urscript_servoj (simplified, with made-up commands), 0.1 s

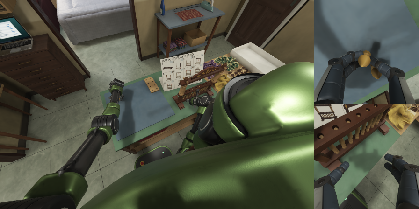R joints 53 -18 131 32 -89 68, 339 -490 140, 28 -55 -79, -64 -72 27, 83, tips 0 -50 145, 12 50 147, -12 50 147. L joints -20 42 39 -39 -64 -107, 710 60 35, 1 0 -100, 76 65 0, 9, tips 0 12 143, 12 -16 146, -12 -13 146. Torso joints 665. Base. Head -26 61. Camera 92 -30 853, 43 -21 -88, -43 -90 0
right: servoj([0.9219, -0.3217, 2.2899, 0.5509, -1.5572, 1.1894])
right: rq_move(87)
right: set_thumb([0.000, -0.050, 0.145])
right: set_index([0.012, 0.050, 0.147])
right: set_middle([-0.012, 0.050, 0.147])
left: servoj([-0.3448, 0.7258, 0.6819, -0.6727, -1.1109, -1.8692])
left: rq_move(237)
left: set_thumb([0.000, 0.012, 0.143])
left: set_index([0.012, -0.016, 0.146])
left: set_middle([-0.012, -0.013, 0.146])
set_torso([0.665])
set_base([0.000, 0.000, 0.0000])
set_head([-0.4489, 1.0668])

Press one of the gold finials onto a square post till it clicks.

right: servoj([0.9229, -0.3218, 2.2903, 0.5515, -1.5578, 1.1888])
right: set_thumb([0.000, -0.051, 0.146])
left: servoj([-0.3589, 0.7114, 0.7825, -0.6669, -1.2086, -1.9305])
left: rq_move(255)
left: set_thumb([0.000, -0.015, 0.128])
left: set_index([0.012, 0.011, 0.133])
left: set_middle([-0.012, 0.011, 0.134])
set_base([0.000, 0.000, -0.0003])
set_head([-0.4472, 1.0668])
